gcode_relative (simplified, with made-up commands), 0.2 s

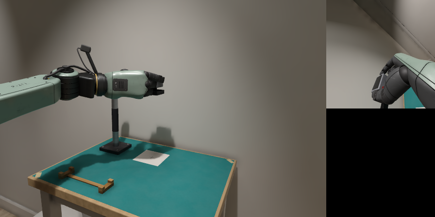R 662 -108 284, 100 -2 -7, -2 -100 1, 33, tips 19 21 148, 19 92 149, 8 54 76, -13 52 67. Camera 36 -457 347, 88 42 -22, 44 -90 3

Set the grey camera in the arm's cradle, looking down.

G91 G1 X-1.0 Y-0.2 Z-6.7 A0.4 B-1.3 C0.5 S18.1
